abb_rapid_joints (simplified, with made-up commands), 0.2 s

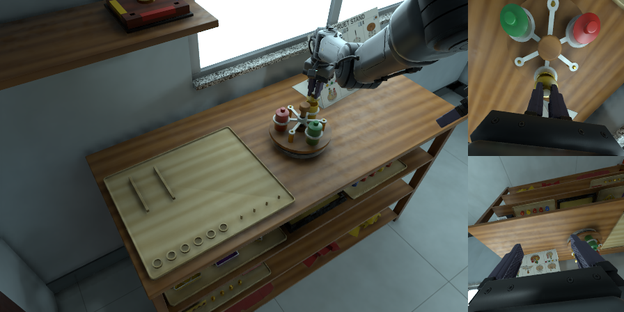R joints -35 19 -16 135 -12 -71 17, 287 -158 272, 40 14 -91, -34 94 0, 94. L joints 38 -6 -11 37 -8 -76 -31, 605 124 166, 0 0 -100, 79 62 0, 16. Torso joints 696. Base. Camera -324 625 923, 67 -15 -73, -22 -98 0
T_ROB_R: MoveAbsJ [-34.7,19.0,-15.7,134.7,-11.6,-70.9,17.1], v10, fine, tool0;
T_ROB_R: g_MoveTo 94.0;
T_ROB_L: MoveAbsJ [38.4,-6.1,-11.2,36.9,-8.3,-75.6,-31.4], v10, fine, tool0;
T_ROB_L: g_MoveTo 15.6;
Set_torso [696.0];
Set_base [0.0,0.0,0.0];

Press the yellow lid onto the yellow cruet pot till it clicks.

T_ROB_R: MoveAbsJ [-34.6,19.0,-15.7,134.7,-11.7,-70.9,17.1], v10, fine, tool0;
T_ROB_L: MoveAbsJ [39.8,-6.4,-11.5,32.6,-7.8,-72.7,-31.6], v100, fine, tool0;
T_ROB_L: g_MoveTo 0.0;
Set_base [0.0,-0.1,0.0];
